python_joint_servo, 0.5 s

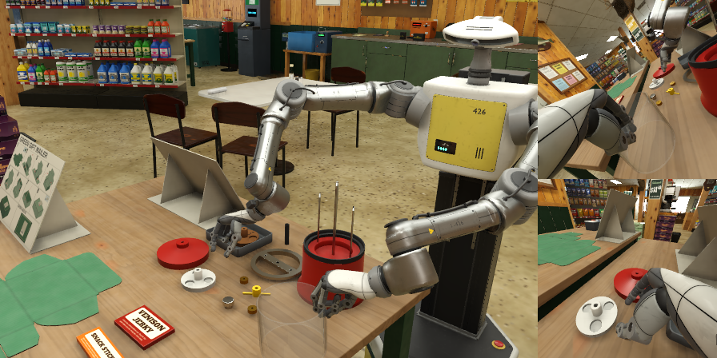R joints 83 59 -114 76 -129 59 -18, 730 -474 79, 53 0 -85, 0 -100 0, 22, tips 14 25 134, 16 78 136, 7 47 80, -11 44 71. L joints 73 17 -54 35 115 -48 -62, 834 -32 135, 12 -34 -93, -32 87 -36, 0, tips 17 -43 133, 26 -58 135, 7 -56 135, -11 -47 60. Torso joints 681. Base. Camera 1569 411 794, -72 -59 -37, -64 77 0
right.servo_j([1.441, 1.021, -1.986, 1.328, -2.254, 1.031, -0.321])
right.gripper.move(0.022)
right.move_thumb(0.014, 0.025, 0.134)
right.move_index(0.016, 0.078, 0.136)
right.move_middle(0.007, 0.047, 0.080)
right.move_ring(-0.011, 0.044, 0.071)
left.servo_j([1.281, 0.291, -0.940, 0.619, 1.999, -0.837, -1.077])
left.gripper.move(0.000)
left.move_thumb(0.017, -0.043, 0.133)
left.move_index(0.026, -0.058, 0.135)
left.move_middle(0.007, -0.056, 0.135)
left.move_ring(-0.011, -0.047, 0.060)
torso.move(0.681)
base.move(0.000, 0.000, 0.000)

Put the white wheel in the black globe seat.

right.servo_j([1.428, 0.986, -1.968, 1.226, -2.217, 0.999, -0.388])
right.move_index(0.017, 0.077, 0.136)
left.servo_j([1.279, 0.293, -0.936, 0.622, 2.002, -0.836, -1.081])
left.move_thumb(0.014, -0.081, 0.112)
left.move_index(0.020, -0.036, 0.123)
left.move_middle(0.005, -0.032, 0.117)
left.move_ring(-0.011, -0.046, 0.061)
